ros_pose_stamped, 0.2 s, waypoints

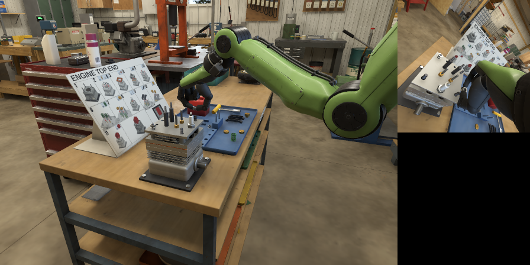R 591 -186 1003, 8 -17 -98, 99 16 5, 4, tips 17 33 107, 18 59 108, 7 44 65, -10 42 58. Base. Camera 160 331 1240, 57 -71 -42, -78 -63 -1
pose: {position: {x: 0.5914, y: -0.1862, z: 1.0029}, orientation: {x: 0.647, y: 0.756, z: -0.039, w: 0.087}}
gripper: {position: 0.0039}
thumb: {thumb_x: 0.0175, thumb_y: 0.0325, thumb_z: 0.1068}
index: {index_x: 0.0182, index_y: 0.0585, index_z: 0.1081}
middle: {middle_x: 0.0065, middle_y: 0.0444, middle_z: 0.0647}
ring: {ring_x: -0.0099, ring_y: 0.0424, ring_z: 0.0577}
base: {forward: 0.0000, left: 0.0000, turn_left: 0.000}

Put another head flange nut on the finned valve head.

pose: {position: {x: 0.5918, y: -0.1839, z: 0.9952}, orientation: {x: 0.645, y: 0.758, z: -0.039, w: 0.088}}
gripper: {position: 0.0013}
thumb: {thumb_x: 0.0175, thumb_y: 0.0335, thumb_z: 0.1058}
index: {index_x: 0.0192, index_y: 0.0548, index_z: 0.1069}
middle: {middle_x: 0.0065, middle_y: 0.0444, middle_z: 0.0668}
ring: {ring_x: -0.0099, ring_y: 0.0414, ring_z: 0.0592}
